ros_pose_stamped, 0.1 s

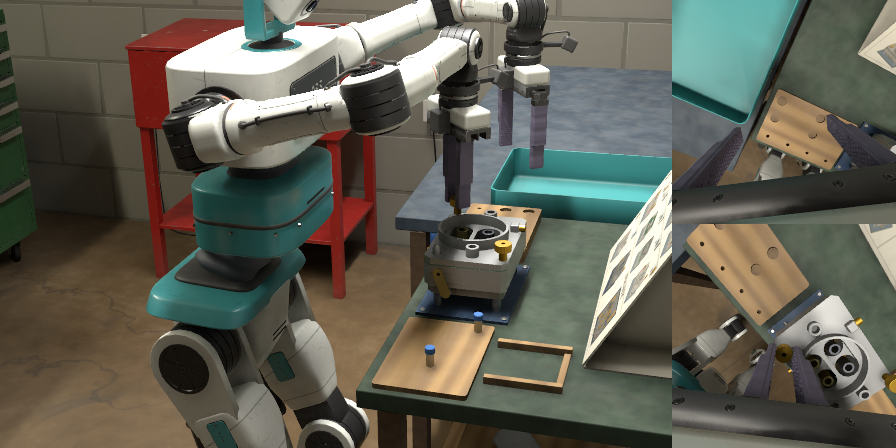R 385 30 133, 0 0 -100, 71 -70 0, 24. L 443 260 148, 0 0 -100, 59 -81 0, 128. Base. Camera 826 -1628 794, -34 86 -38, 93 36 -4
right_pose: {position: {x: 0.3847, y: 0.0297, z: 0.1334}, orientation: {x: -0.923, y: -0.385, z: 0.001, w: 0.001}}
right_gripper: {position: 0.0244}
left_pose: {position: {x: 0.4425, y: 0.2599, z: 0.1479}, orientation: {x: 0.951, y: 0.308, z: -0.001, w: 0.000}}
left_gripper: {position: 0.1277}
base: {forward: 0.0000, left: 0.0000, turn_left: 0.000}

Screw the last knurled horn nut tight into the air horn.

right_pose: {position: {x: 0.3847, y: 0.0298, z: 0.1294}, orientation: {x: -0.923, y: -0.385, z: 0.001, w: 0.001}}
right_gripper: {position: 0.0003}
base: {forward: 0.0001, left: 0.0000, turn_left: 0.000}
